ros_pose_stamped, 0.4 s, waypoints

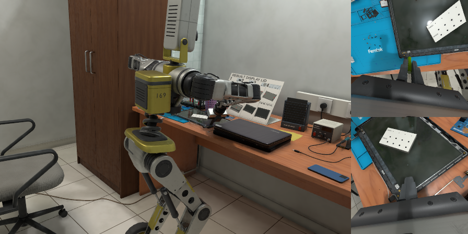R 427 200 772, 13 63 -77, 98 -21 -1, 0. L 336 448 867, -1 3 -100, -13 -99 -2, 10. Base. Camera -632 -1185 1320, 48 83 -29, 87 -49 4
right_pose: {position: {x: 0.4266, y: 0.1997, z: 0.7720}, orientation: {x: -0.733, y: -0.589, z: -0.261, w: 0.218}}
right_gripper: {position: 0.0000}
left_pose: {position: {x: 0.3357, y: 0.4476, z: 0.8666}, orientation: {x: -0.998, y: 0.063, z: 0.006, w: 0.013}}
left_gripper: {position: 0.0102}
base: {forward: 0.0000, left: 0.0000, turn_left: 0.000}

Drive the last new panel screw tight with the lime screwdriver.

right_pose: {position: {x: 0.4268, y: 0.1993, z: 0.7696}, orientation: {x: -0.734, y: -0.589, z: -0.259, w: 0.217}}
left_pose: {position: {x: 0.3365, y: 0.4482, z: 0.8699}, orientation: {x: -0.995, y: -0.100, z: 0.004, w: 0.013}}
left_gripper: {position: 0.0002}
base: {forward: 0.0000, left: 0.0000, turn_left: -0.001}
